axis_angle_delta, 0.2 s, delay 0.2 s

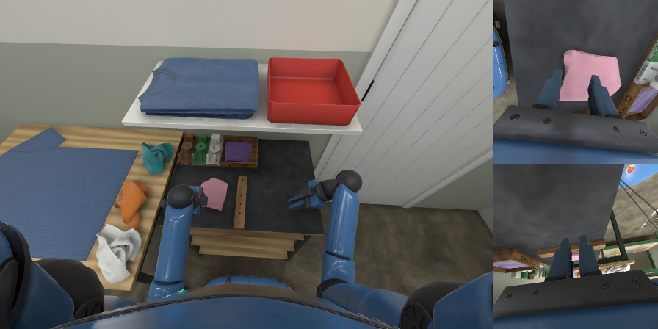R 430 -157 90, 0 60 -80, -100 0 0, 15. L 434 206 63, 37 0 -93, 93 0 37, 42. Head 3 54. Camera 103 4 794, 58 3 -81, 5 -100 0

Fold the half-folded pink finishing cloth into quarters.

right position: 0.0 0.0 0.0
left position: 0.0 0.2 -0.6; rotation: -0.04 1.00 0.02 1.0; gripper: 3.9
head: 0.1 0.0
